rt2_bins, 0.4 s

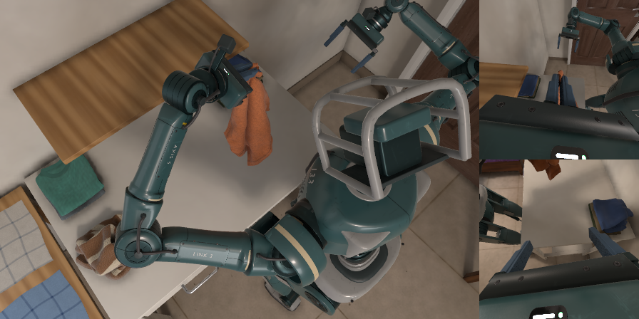R 355 -355 1041, 13 74 -66, 98 1 21, 110. L 362 43 1287, 10 -86 -50, -97 2 -23, 5. Base. Camera 4 403 1891, 32 -30 -90, -67 -74 1

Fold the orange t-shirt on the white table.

0 128 128 128 128 128 128 0 125 144 159 120 124 131 239 128 128 128
